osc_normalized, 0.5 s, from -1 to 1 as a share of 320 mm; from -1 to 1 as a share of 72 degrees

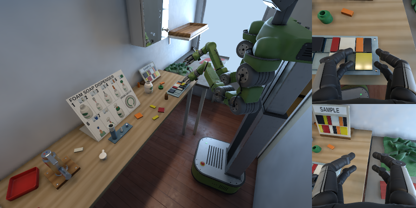R 526 -392 156, 76 1 -65, 1 -100 0, 41, tips 18 -28 147, 18 29 147, -18 28 146, -18 -28 147. L 482 -212 39, 63 -11 -77, -18 -98 0, 53, tips 18 35 147, 18 -34 147, -18 -35 147, -18 35 147. Base. Camera 253 918 712, 32 -70 -63, -91 -40 -2

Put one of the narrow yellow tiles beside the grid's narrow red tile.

[0.000, 0.000, 0.000, 0.000, 0.000, 0.000, 0.36, 0.000, 0.000, 0.000, 0.000, 0.000, 0.000, 0.000, 0.000, 0.000, 0.000, 0.000, 0.000, -0.001, 0.001, 0.045, 0.000, 0.000, 0.000, 0.24, 0.000, -0.015, 0.000, 0.000, 0.017, 0.000, 0.000, 0.018, 0.001, 0.000, -0.019, 0.001, 0.000, 0.000, 0.000]
